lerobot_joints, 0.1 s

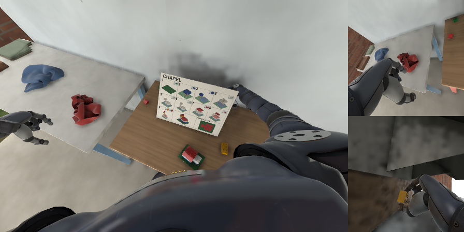R joints 25 49 -36 55 124 -59 -158, 557 -387 37, 69 17 -70, -24 97 0, 15, tips 15 26 124, 16 68 125, 7 44 64, -10 41 57, -21 40 52. L joints -7 58 26 137 58 -92 27, 398 369 318, 0 1 -100, -100 0 0, 40, tips 15 -9 124, 15 -84 126, 6 -43 74, -10 -40 66, -21 -39 59. Torso joints 812. Base. Head -17 60. Camera 114 -20 706, 48 -15 -87, -29 -96 0
{"right_j1.pos": 25.2, "right_j2.pos": 49.2, "right_j3.pos": -36.5, "right_j4.pos": 55.1, "right_j5.pos": 123.5, "right_j6.pos": -59.4, "right_j7.pos": -157.7, "right_grip.pos": 16, "right_thumb_x.pos": 15.1, "right_thumb_y.pos": 25.6, "right_thumb_z.pos": 124.0, "right_index_x.pos": 15.8, "right_index_y.pos": 68.0, "right_index_z.pos": 125.3, "right_middle_x.pos": 6.6, "right_middle_y.pos": 43.7, "right_middle_z.pos": 64.3, "right_ring_x.pos": -9.6, "right_ring_y.pos": 41.2, "right_ring_z.pos": 57.2, "right_little_x.pos": -21.3, "right_little_y.pos": 40.4, "right_little_z.pos": 52.1, "left_j1.pos": -7.0, "left_j2.pos": 57.8, "left_j3.pos": 26.1, "left_j4.pos": 136.8, "left_j5.pos": 58.3, "left_j6.pos": -92.2, "left_j7.pos": 26.9, "left_grip.pos": 41, "left_thumb_x.pos": 15.0, "left_thumb_y.pos": -9.3, "left_thumb_z.pos": 124.2, "left_index_x.pos": 15.3, "left_index_y.pos": -84.5, "left_index_z.pos": 125.6, "left_middle_x.pos": 6.4, "left_middle_y.pos": -43.3, "left_middle_z.pos": 74.3, "left_ring_x.pos": -9.9, "left_ring_y.pos": -40.3, "left_ring_z.pos": 65.6, "left_little_x.pos": -21.1, "left_little_y.pos": -38.6, "left_little_z.pos": 59.1, "t1.pos": 811.6, "forward.pos": 0.0, "left.pos": 0.0, "turn_left.pos": 0.0, "pan.pos": -17.1, "tilt.pos": 60.1}

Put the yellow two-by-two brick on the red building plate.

{"right_j1.pos": 21.7, "right_j2.pos": 57.0, "right_j3.pos": -36.1, "right_j4.pos": 66.4, "right_j5.pos": 123.1, "right_j6.pos": -54.3, "right_j7.pos": -144.7, "right_grip.pos": 0, "right_thumb_x.pos": 16.0, "right_thumb_y.pos": 41.7, "right_thumb_z.pos": 120.0, "right_index_x.pos": 17.2, "right_index_y.pos": 52.0, "right_index_z.pos": 121.1, "right_middle_x.pos": 6.6, "right_middle_y.pos": 44.5, "right_middle_z.pos": 63.1, "right_ring_x.pos": -10.4, "right_ring_y.pos": 41.8, "right_ring_z.pos": 55.8, "right_little_x.pos": -20.9, "right_little_y.pos": 40.2, "right_little_z.pos": 52.3, "left_j1.pos": -7.1, "left_j2.pos": 57.8, "left_j3.pos": 26.2, "left_j4.pos": 136.9, "left_j5.pos": 58.3, "left_j6.pos": -92.3, "left_j7.pos": 26.9, "left_grip.pos": 41, "left_thumb_x.pos": 15.2, "left_thumb_y.pos": -9.3, "left_thumb_z.pos": 124.6, "left_index_x.pos": 15.3, "left_index_y.pos": -84.6, "left_index_z.pos": 125.6, "left_middle_x.pos": 6.4, "left_middle_y.pos": -43.3, "left_middle_z.pos": 74.4, "left_ring_x.pos": -10.0, "left_ring_y.pos": -40.2, "left_ring_z.pos": 65.3, "left_little_x.pos": -21.1, "left_little_y.pos": -38.8, "left_little_z.pos": 58.3, "t1.pos": 811.6, "forward.pos": -0.1, "left.pos": 0.0, "turn_left.pos": 0.0, "pan.pos": -17.0, "tilt.pos": 60.1}
